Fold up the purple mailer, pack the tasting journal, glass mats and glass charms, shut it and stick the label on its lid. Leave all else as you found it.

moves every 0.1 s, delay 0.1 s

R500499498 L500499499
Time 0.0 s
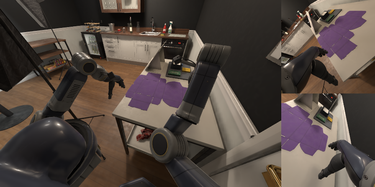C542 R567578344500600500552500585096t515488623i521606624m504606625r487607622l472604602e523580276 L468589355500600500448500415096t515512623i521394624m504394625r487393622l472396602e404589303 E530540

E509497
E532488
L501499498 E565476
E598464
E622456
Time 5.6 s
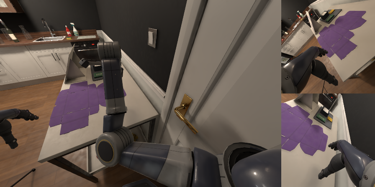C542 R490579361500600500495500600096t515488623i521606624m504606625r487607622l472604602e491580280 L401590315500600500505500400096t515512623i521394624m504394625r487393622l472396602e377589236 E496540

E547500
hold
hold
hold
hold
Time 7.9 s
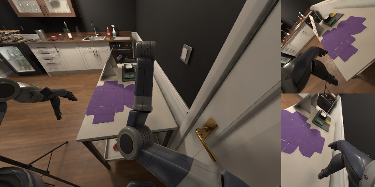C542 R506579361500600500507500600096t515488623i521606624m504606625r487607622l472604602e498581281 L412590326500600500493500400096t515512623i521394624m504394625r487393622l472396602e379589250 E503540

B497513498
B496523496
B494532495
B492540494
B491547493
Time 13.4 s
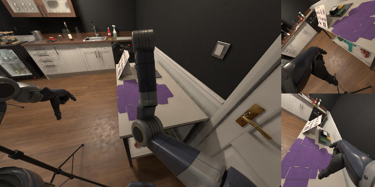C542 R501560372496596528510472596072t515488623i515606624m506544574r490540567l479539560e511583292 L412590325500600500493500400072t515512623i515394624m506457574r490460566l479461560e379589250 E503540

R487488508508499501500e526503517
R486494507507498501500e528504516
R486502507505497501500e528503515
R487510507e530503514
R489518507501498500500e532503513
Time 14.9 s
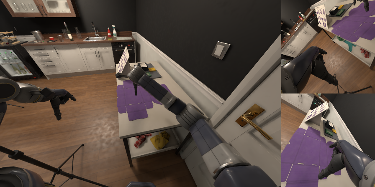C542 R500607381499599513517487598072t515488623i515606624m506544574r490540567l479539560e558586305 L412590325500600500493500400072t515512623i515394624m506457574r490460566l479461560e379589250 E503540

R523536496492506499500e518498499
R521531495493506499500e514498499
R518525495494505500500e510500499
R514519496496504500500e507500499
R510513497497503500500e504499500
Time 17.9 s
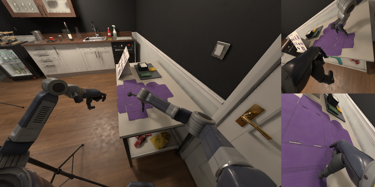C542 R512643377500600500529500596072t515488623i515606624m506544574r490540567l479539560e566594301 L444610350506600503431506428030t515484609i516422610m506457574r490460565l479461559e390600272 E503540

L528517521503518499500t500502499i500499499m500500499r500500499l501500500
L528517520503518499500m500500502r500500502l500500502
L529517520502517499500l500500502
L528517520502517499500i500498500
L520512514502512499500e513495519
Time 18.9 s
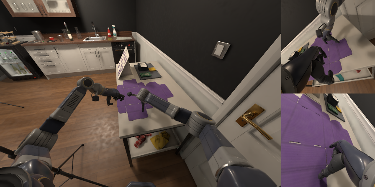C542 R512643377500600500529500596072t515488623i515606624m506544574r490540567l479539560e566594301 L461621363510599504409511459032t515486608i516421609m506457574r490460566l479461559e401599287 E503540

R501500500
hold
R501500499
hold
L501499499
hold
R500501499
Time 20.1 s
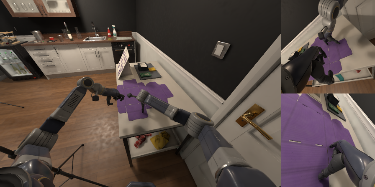C542 R511646378500600500529500596073t514487623i515606624m506544574r490540567l479539560e565595301 L461621363510599504409511459032t515486608i516421609m506457574r490460566l479461559e401599287 E503540

R501507499
R501506498t501502501
R502505498500499500500
R505505497500497500500t502502501
R508505495500495500500
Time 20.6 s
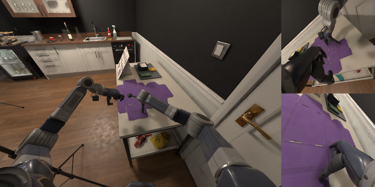C542 R512646378500600500527500596073t516487623i515606624m506544574r490540567l479539560e566596301 L461622363510599504409511459032t515486608i516421609m506457574r490460566l479461559e401599287 E503540

R510505494499493500500t500503501i501500500
R513505493499491500500t497502500
R514505493500489499500t496502500
R515505493500489499500t494502500
R516505492500488500500t493502501i501498501
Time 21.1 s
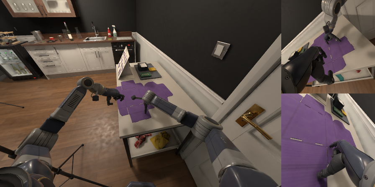C542 R517646375500600500511500599073t519488623i515607623m506544574r490540567l479539560e575598297 L461622363510599504409511459032t515486608i516421609m506457574r490460566l479461559e401599287 E503540

R518505491500486500500t493502500
R519505491500485499500t493502500i501497501
R519505491500485499500t494502500
R519505490500484500500
R520505490500483500500i500497501
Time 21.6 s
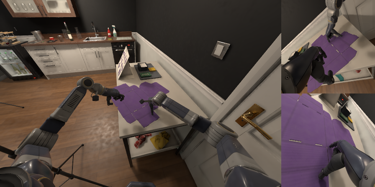C542 R526646371500600500484500599072t514488623i516607623m506544574r490540567l479539560e588600290 L461622363510599504409511459032t515486608i516421609m506457574r490460566l479461559e401599287 E503540

R520505490500483500500
R521505490500483500500
R521505490500483499500t497503501
R521505490500483499500t496503501i501496501
R520505490500483500500t497503501
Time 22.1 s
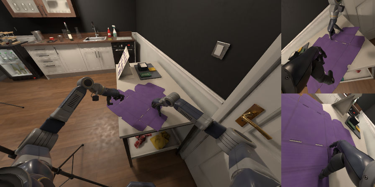C542 R536646366500600500453500588072t513488623i515606623m506544574r490540567l479539560e597601283 L461622363510599504409511459032t515486608i516421609m506457574r490460566l479461559e401599287 E503540

R520505490500483500500t498502500
R520505491500484500500t499502501i501495502
R519505491499485500500i501493502
R518505491499485500500t500502501i501492503
R517505491500486500500i501491502
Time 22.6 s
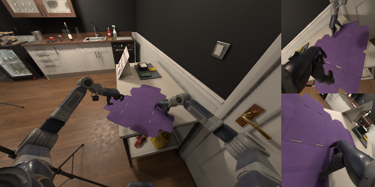C542 R544646363500600500432500573070t514489623i515604624m506544574r490540567l479539560e602601278 L461622363510599504409511459032t515486608i516421609m506457574r490460566l479461559e401599287 E503540

R517505492500487500500i501490503
R515505492499488500500t499501500
R514506493499489499500i502492502
R513506494499490499500t499499499i502492502
R512506494499492499500t498497499
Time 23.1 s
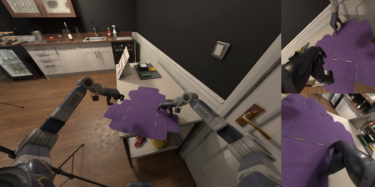C542 R551646360499600500418499557066t516491624i516600625m506544574r490540567l479539560e604601276 L461622363510599504409511459032t515486608i516421609m506457574r490460566l479461559e401599288 E503540

R510506495499494499500
R506505496499496499500t498496499i501492502
R504505497
Rt498497499
Rt499498499i501492502
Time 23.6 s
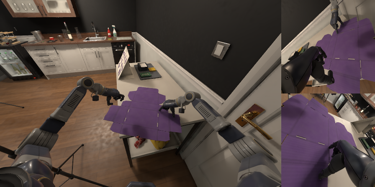C542 R552646359499600500416499554069t515488623i516600625m506544574r490540567l479539560e604601276 L461622363510599504409511459032t515486608i516421609m506457574r490460566l479461559e401599287 E503540

hold
Rt499498499
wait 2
Rt500499500i501493502
Ri500493501
hold
Ri500495501
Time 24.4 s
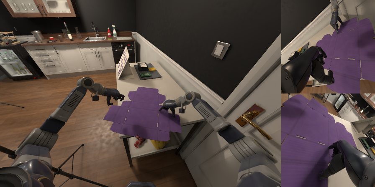C542 R552646359499600500416499554070t514487623i515600625m506544574r490540567l479539560e604601276 L461621363510599504409511459032t515486608i516421609m506457574r490460566l479461559e401599287 E503540

hold
Rt501499500
Ri501494501
hold
hold
Rt501500500i500493502
Ri500492502
Ri500491502
hold
Ri501491502
hold
Rt502501500
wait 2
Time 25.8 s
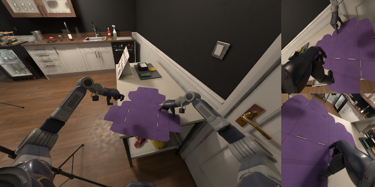C542 R552646359499600500415499553069t515487623i516600625m506544574r490540567l479539560e604601276 L461622363510599504409511459032t515486608i516421609m506457574r490460566l479461559e401599287 E503540

Rt501502500
hold
Rt501503501
hold
Rt501504501
Ri500491502
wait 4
R502505498500499499500
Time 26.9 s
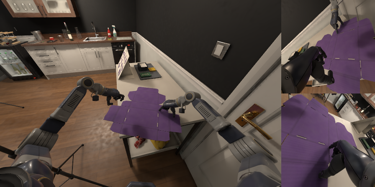C542 R552646359499600500415499553067t515490623i515601625m506544574r490540567l479539560e604601276 L461621363510599504409511459032t515486608i516421609m506457574r490460566l479461559e401599287 E503540

R503505497500498499500t501502500
R505505496499497499500
R507505496499495499500
R508505496499494499500t500502501
R508506495499493500500
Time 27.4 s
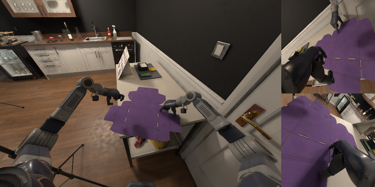C542 R554646358500600500412500548065t518491623i514600625m506544574r490540567l479539560e604600276 L461622363510599504409511459032t515486608i516421609m506457574r490460566l479461559e401599287 E503540

R508505495499493500500t498502501
R507506495500494499500t497501500i502492502
R505506496i503492502
hold
Rt496501500i503492502
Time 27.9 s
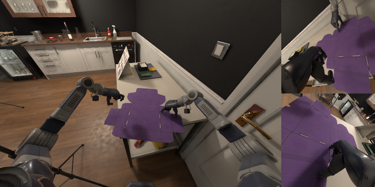C542 R556646357500600501409499541065t518491623i514599625m506544574r490540567l479539560e605600276 L461622363510599504409511459032t515486608i516421609m506457574r490460566l479461559e401599287 E503540

hold
Ri503493502
Rt495501500
Ri504493502
R503506497499498500500
Rt495501499i504494501
hold
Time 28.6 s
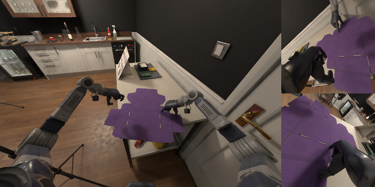C542 R556646357499600500409499541066t516491623i516599626m506544574r490540567l479539560e604600276 L461622363510599504409511459032t515486608i516421609m506457574r490460566l479461559e401599287 E503540

hold
Rt496502500
hold
Ri502492502
Ri502491502
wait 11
Ri502491502
hold
Rt496502500
Rt495502500
hold
hold
hold
hold
hold
Rt496502500
hold
hold
hold
hold
hold
Ri501491502
hold
hold
Rt497502500
hold
Ri502492502
hold
hold
hold
hold
hold
Rt498502501i503492502
hold
hold
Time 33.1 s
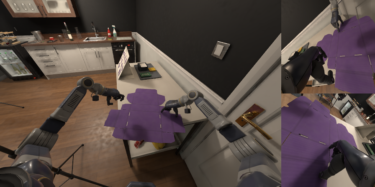C542 R556646357499600500409499541066t515490623i515599625m506544574r490540567l479539560e604600276 L461622363510599504409511459032t515486608i516421609m506457574r490460566l479461559e401599288 E503540

R502506498
Ri502492502
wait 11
R502495497t497508502i500492502 L503505506
R502485498t499514501i499498501 L504511512500501500500
R501483501500500500500t501515494i499503499 L505513513
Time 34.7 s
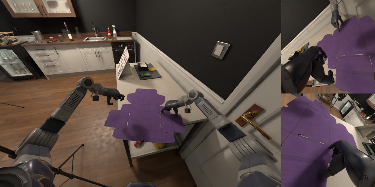C542 R556643357500600500409500541056t513498625i516594627m506544574r490540567l479539560e605599276 L462624366510599504409511460032t515486608i516421609m506457574r490460566l479461559e403599289 E503540

R501487503501502501500t501511492i499506498 L504513513501501500500
R501493505501503501500t501510485i500504499 L504513513501501500500
R501497507501503501500t501515495i500485501m500500499r500500498l500500499 L505513513500501500500
R501499508501503502500t500498501i500496500m501500500r500500499l500500499 L505513513500501500500
R502499507501504502500t500499496i500492496l500501500 L504513513
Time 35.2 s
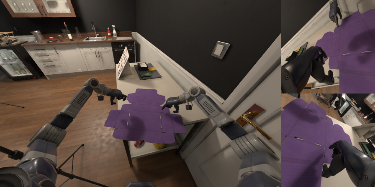C542 R557640360498600501410498544034t515518614i515591627m506544574r490540566l479539559e604598277 L464631373510599504408511462032t515486608i516421609m506457574r490460566l479461559e408599294 E503540

R502499506501504502500i500494489m500500501r500500501l500500501 L504512511501501500500
R501499507501504502500i500488484 L504511509
R501500507501503502500t500508499i501488499m500500499r500500499l500500499 L503511508
R501500507501503502500t500500499i500501499m500500499r499500500l501500500 L502512506500500501500
R501499507501504502500t500502500i500498498e499497503 L501511504
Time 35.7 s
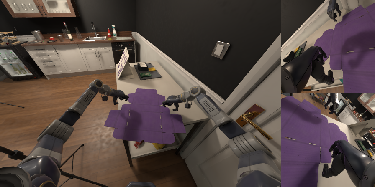C542 R557640364494600503414493550028t515518609i515578617m506544574r490540566l479539559e603599278 L466638379510599504408511463032t515486608i516421609m506457574r490460566l479461559e414599297 E503540

R501499507501504502500t501508498i502489492m500500498r500500498l500500498 L501510502
R502503507501503501500t500498500i500500496m500500501r501500500l499500500 L501510501
R500509506501502501500t500503499i500499501m500500499r500500499l500500499 L501510501
R499516506t501497499i500503497m500500502r500500501l500500501 L501510501
R500521505t500495500i500504497m500500501 L500510501
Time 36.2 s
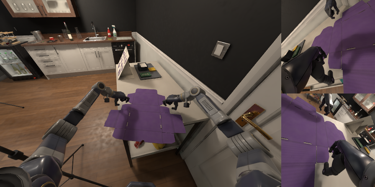C542 R558643368491600504417490555024t515520608i516575612m506544573r490540565l478539559e601600279 L467644380510599504408510463032t515486608i516421609m506457574r490460566l479461559e416601298 E503540

R500514503r500500501 L500506500
hold
hold
hold
hold
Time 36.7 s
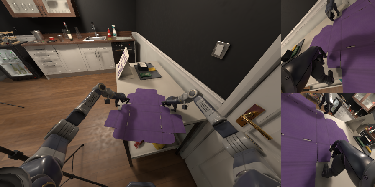C542 R558647370491600505417490555032t516514608i516579609m506544574r490540566l478539559e600601280 L467646381509599504408510463032t515486608i516421609m506457574r490460566l479461559e417601298 E503540

R499500499
R498500499
L500498498
R498499499
hold
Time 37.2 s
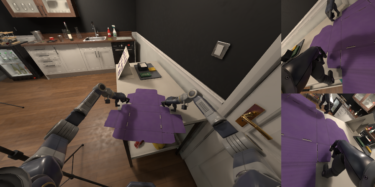C542 R557648370491600505417490555032t516514608i516579609m506544574r490540566l478539559e600601280 L467646380509599504408510463032t515486608i516421609m506457574r490460566l479461559e416601298 E503540

hold
hold
R500500499501501500500 L500501499
R500501500 L501503498
R501503500501501500500 L502504498
R501503500 L501504498
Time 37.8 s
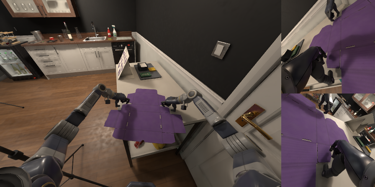C542 R557648370492599506418490556032t516514608i516579609m506544574r490540566l478539559e599602280 L468647380510599504408510463032t515486608i516421609m506457574r490460566l479461559e417602298 E503540

R500504499 L501505499
R499504499 L501505499
R499504499 L500505499
R500499499 L500499499
Rt500500501
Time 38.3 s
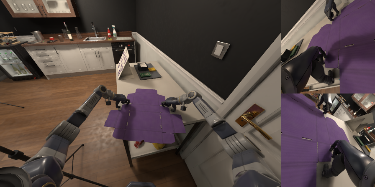C542 R558649371492599506418490556032t515514608i516579609m506544574r490540566l478539559e599602280 L468649380510599504408510463032t515486608i516421609m506457574r490460566l479461559e418602298 E503540

hold
hold
hold
hold
R497500499 L501501498
R495501499500500501500 L502502498500500499500
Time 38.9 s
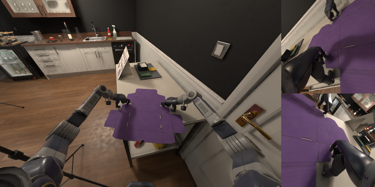C542 R557649371492599506418490556032t515515608i516579609m506544574r490540566l478539559e599602280 L468649380510599504408510463032t515486608i516421609m506457574r490460566l479461559e417603297 E503540

R494500499 L505502498
R493500499 L507500499
R491500500 L508500499
R492499500t501499500 L507499498
R493496499 L506495498t501498500
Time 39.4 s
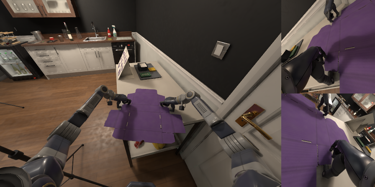C542 R554649371492599506418490556034t514512609i516579609m506544574r490540566l478539559e598602281 L471649380510599504408510463035t513488609i516421609m506457574r490460566l479461559e418603298 E503540

R494491499t503502499 L505490499
R494487499 L505487499t504496499
R493485499t504504498 L507486497
R492486499t504505498 L508486497t505495498
R491487499 L509487498
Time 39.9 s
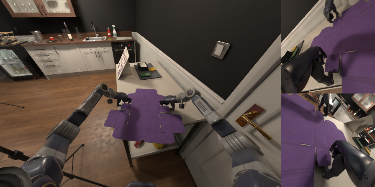C542 R553644371492599506418490556035t514511609i516579609m506544574r490540566l478539559e599600281 L471644380510599504408510463035t513488609i516421609m506457574r490460566l479461559e418601298 E503540

R489488500t505506498 L510488498t505494498
R488489500 L511489497t505494498
R487490500t505506498 L512490497t506494498
R486491500t505506498 L514492498t506494498
R483492500e498495505 L516492498
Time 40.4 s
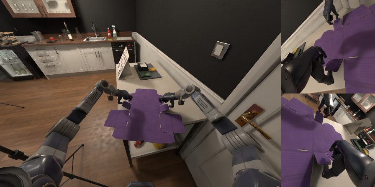C542 R550636372492599506418490556031t515515607i516579609m506544574r490540566l478539559e599598284 L475636380510599504408510463031t515485607i516421609m506457574r490460566l479461559e418599300 E503540

R481492501 L518493497
R478494501 L521495497e504497504
R477496502500501501500t503502500 L522497498500499500500t504499501
R475500503500504500500t502500501 L524500499500497500500t503501502
R474503505500507500500t502499502 L526503500500494499500t502502502
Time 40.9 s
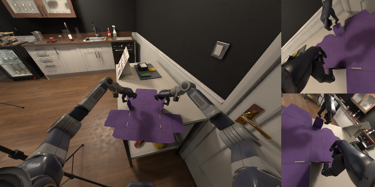C542 R540631374491599506419490558028t518519606i516579609m506544574r490540566l478539559e597595288 L485631380509599504408510461028t519481606i516421609m506457574r490460566l479461559e421597303 E503540

R475510505500510500500t500498502 L526509501500490499500t500503502
R478515506501514500500t499496503 L524515501500486500500t498504503
R478515505501516501500t498496502e494504502 L523515501501484500500t497503502
R481513502501515501500t498497501 L519513499501484500500
R488507500501510500500t498498500 L512508498501490499500t498501500
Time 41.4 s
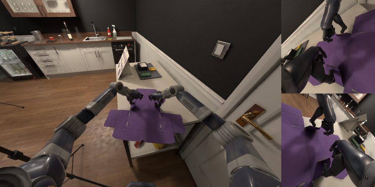C542 R528638376493599507435490576032t517514609i516579609m506544574r490540566l478539559e593596289 L498638379508600506421510440032t517486609i516421609m506457574r490460566l479461559e424601302 E503540

R495502500501504500500t498499500
Lt499500499
hold
hold
Rt500501499
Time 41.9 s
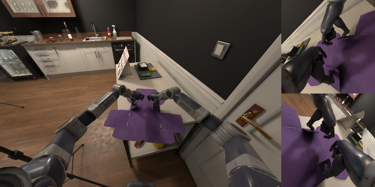C542 R527639376493599508438489578033t515513609i516579609m506544574r490540566l478539559e592597289 L499639379509599506422511438032t515486608i516421609m506457574r490460566l479461559e425602301 E503540

R501499498
hold
hold
R500499499
hold
hold
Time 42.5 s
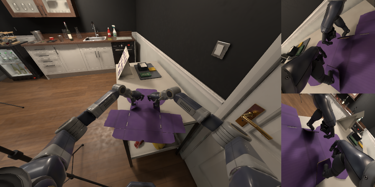C542 R527639376493599508438489578032t515514608i516579609m506544574r490540566l478539559e592597289 L499639379509599506422511438032t515486608i516421609m506457574r490460566l479461559e425602301 E503540

hold
R518493497500496500500 L482493500500503500500e491495499
R536489494500493500500 L463489501500507500500e483493496
R544496493500492500500 L455495502501508500500
R541504490501493501500t500497504i499504506 L459505499500509500500
R527499477503497503500t500495507i499504507 L474504489499512501500
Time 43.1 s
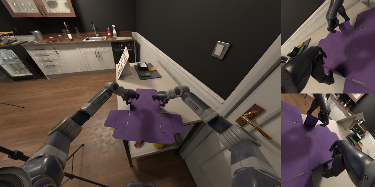C542 R542637374493599508431489571032t515514608i516580609m506544574r490540566l478539559e600598282 L484637381509599506417511446032t515486608i516421609m506457574r490460566l479461559e418601299 E503540

R511489461504501505500i500504506e523515463 L490496478499515502500
R504484453505503505500e522516457 L498492472500517503500
R502484452506504506500i500500501e516519455 L499492471500517503500
R498489453506504506500 L499493472499517503500
R493495454506504506500 L498493473499517503500
